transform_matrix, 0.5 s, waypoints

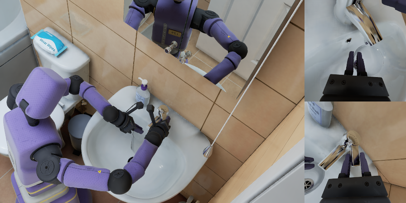R 546 -137 234, 68 50 -53, 72 -32 62, 23. L 457 -96 151, 61 -38 -70, -24 -92 30, 7. Camera 42 -630 1494, 34 40 -85, 86 -50 11
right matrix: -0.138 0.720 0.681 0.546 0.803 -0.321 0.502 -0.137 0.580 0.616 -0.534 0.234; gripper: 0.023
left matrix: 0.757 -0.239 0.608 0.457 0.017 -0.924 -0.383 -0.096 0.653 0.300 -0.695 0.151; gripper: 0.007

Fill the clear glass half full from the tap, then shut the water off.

right matrix: -0.141 0.727 0.671 0.548 0.807 -0.308 0.504 -0.137 0.573 0.613 -0.544 0.232; gripper: 0.000
left matrix: 0.782 -0.178 0.597 0.484 0.078 -0.923 -0.377 -0.084 0.618 0.341 -0.708 0.158; gripper: 0.000
